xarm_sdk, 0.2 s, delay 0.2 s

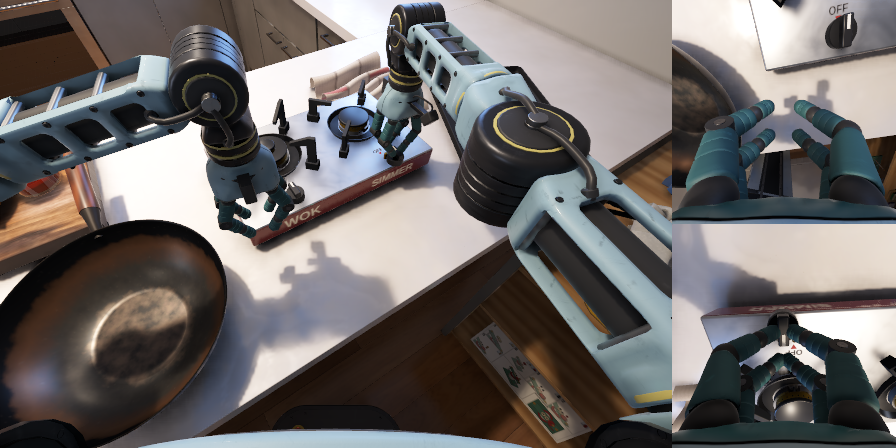R 633 -116 86, -4 2 -100, -49 87 4, 5, tips 18 -11 129, 19 10 130, -19 4 131, -19 -5 130. L 400 117 146, 0 0 -100, 35 -94 0, 19, tips 19 18 131, 19 -18 131, -19 -18 131, -19 17 131. Base. Head 0 55. Camera 126 1 523, 57 0 -82, 0 -100 0
right.set_servo_cartesian([633.0, -116.0, 85.6, 177.9, -1.1, -150.7])
right.set_gripper_position(35)
right.move_thumb(18.3, -10.7, 128.9)
right.move_index(18.6, 10.0, 129.8)
right.move_middle(-18.6, 3.8, 130.6)
right.move_ring(-18.6, -5.2, 130.4)
left.set_servo_cartesian([400.0, 117.2, 145.6, 179.7, -0.2, 20.6])
left.set_gripper_position(148)
left.move_thumb(18.9, 18.0, 131.2)
left.move_index(18.6, -17.6, 131.4)
left.move_middle(-18.6, -17.8, 131.0)
left.move_ring(-18.6, 17.4, 130.9)
base.move(0.0, 0.0, 0.0)
head.move(0.1, 55.0)

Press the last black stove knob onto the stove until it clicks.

right.set_servo_cartesian([633.8, -115.9, 88.8, 177.8, -0.9, -150.8])
right.set_gripper_position(0)
right.move_thumb(18.4, 18.2, 110.5)
right.move_index(18.6, -31.1, 95.7)
right.move_middle(-18.6, -37.2, 91.3)
right.move_ring(-18.6, 35.8, 92.1)
left.set_servo_cartesian([400.5, 117.1, 145.5, 179.7, -0.2, 20.6])
left.set_gripper_position(144)
left.move_thumb(18.9, 17.9, 131.2)
left.move_index(18.6, -17.5, 131.4)
left.move_middle(-18.6, -17.5, 131.4)
left.move_ring(-18.6, 17.3, 130.8)
base.move(0.0, -0.2, 0.0)
